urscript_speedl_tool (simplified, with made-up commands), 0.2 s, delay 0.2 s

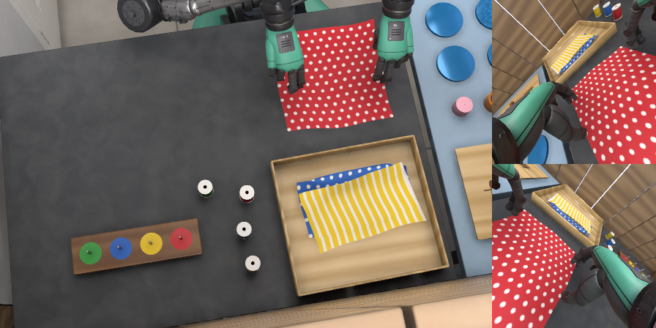R 106 1261 528, 1 100 -1, 24 -2 -97, 61, tips 15 9 124, 24 85 125, 6 85 125, -10 40 66, -21 40 59. L 306 1264 553, 0 100 -1, -3 1 100, 62, tips 15 -8 124, 24 -85 126, 7 -85 126, -10 -40 66, -21 -39 59. Base. Camera 1327, 1 97 24, 100 -1 0

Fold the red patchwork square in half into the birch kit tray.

right: speedl(in_tool([0.003, -0.015, 0.065, 0.00, 0.00, 0.00]), a=5)
right: rq_move(91)
right: set_thumb([0.000, 0.000, 0.000])
right: set_index([0.000, 0.000, 0.000])
right: set_middle([0.000, 0.000, 0.000])
right: set_ring([0.000, 0.000, 0.000])
right: set_little([0.000, 0.000, 0.000])
left: speedl(in_tool([0.002, 0.015, 0.065, 0.00, 0.00, -0.05]), a=5)
left: rq_move(91)
left: set_thumb([0.000, 0.000, 0.000])
left: set_index([0.000, 0.000, 0.000])
left: set_middle([0.000, 0.000, 0.000])
left: set_ring([0.000, 0.000, 0.000])
left: set_little([0.000, 0.000, 0.000])
set_base([0.000, 0.000, 0.00])
